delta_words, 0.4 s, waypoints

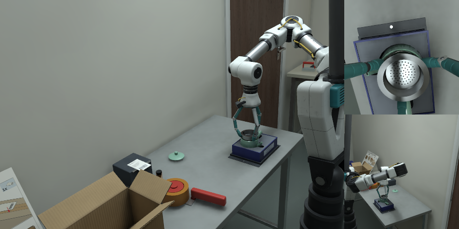R 294 636 1243, 0 100 0, -19 0 98, 63, tips 0 -36 199, 34 20 200, -34 20 200. Base. Camera 1529, -3 38 93, 100 8 0

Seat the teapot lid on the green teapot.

R open 6t500493500i503502500m497502500 B500500500
